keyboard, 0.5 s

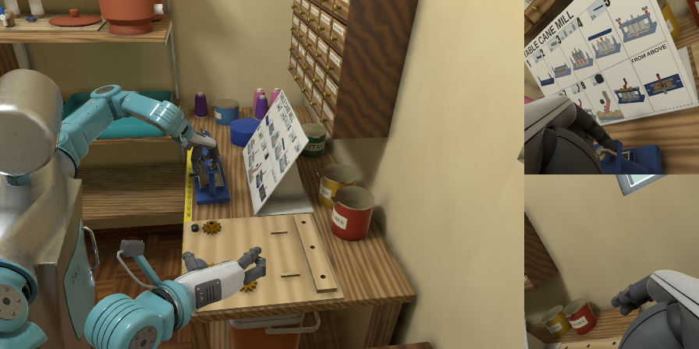R -55 469 479, -3 40 92, 100 -2 4, 96, tips 15 -12 123, 21 106 124, 4 106 125. L -157 626 1015, 0 100 0, -71 0 -70, 24, tips 15 -21 124, 15 -78 126, 6 -43 74. Base. Camera 1616, 1 54 84, 100 -3 0

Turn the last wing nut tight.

L> a18 f1 w25 q2 x4 index 1 4 -1
